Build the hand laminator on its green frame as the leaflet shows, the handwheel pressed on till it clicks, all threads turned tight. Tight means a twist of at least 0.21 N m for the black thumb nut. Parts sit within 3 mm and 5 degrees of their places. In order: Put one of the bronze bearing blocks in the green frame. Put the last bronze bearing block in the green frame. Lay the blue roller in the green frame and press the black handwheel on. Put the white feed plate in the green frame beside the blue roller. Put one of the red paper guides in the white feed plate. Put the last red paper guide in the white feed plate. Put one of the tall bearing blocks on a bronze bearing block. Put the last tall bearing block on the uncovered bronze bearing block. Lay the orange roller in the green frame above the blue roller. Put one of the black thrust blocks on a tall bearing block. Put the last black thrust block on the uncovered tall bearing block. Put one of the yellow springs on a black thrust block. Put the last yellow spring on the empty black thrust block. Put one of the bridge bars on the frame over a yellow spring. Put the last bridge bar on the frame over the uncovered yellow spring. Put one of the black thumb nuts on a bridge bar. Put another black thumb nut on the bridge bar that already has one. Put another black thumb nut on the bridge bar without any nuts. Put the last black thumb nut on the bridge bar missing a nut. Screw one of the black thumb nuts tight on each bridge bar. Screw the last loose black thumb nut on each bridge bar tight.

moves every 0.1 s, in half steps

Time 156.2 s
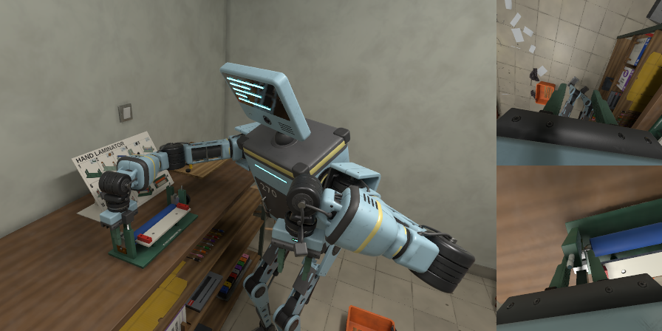C524 R402658442498600501539500592031e429609514 L533625379500600500407500538048e605597364

R500482500
R500464500
R500438500
R501420503500498500526
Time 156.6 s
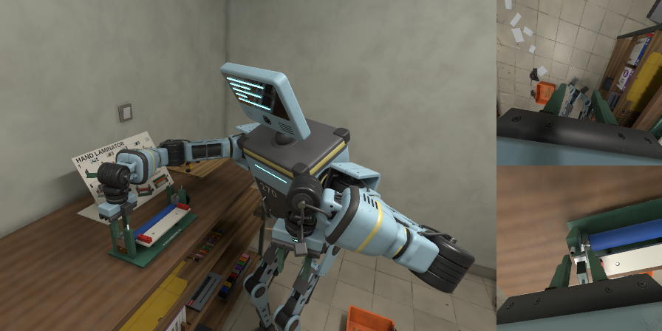C524 R402648442498600501539500592031e429606514 L533625379500600500407500538048e605597364

R498408521500494500500
R494412546500490500500
R486444583500482500500
R481482612501474498500e472492612
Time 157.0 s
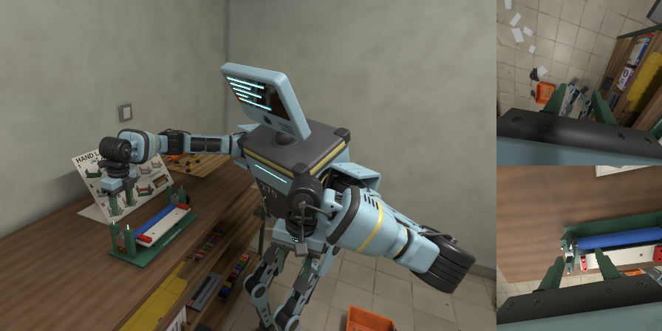C524 R401633455497600500529500596057e426598522 L533625379500600500407500538048e605597364

R482508628501472498500e476496630
R488512629501470498500e488502634
R493514628501470498500
R496516627501470498500
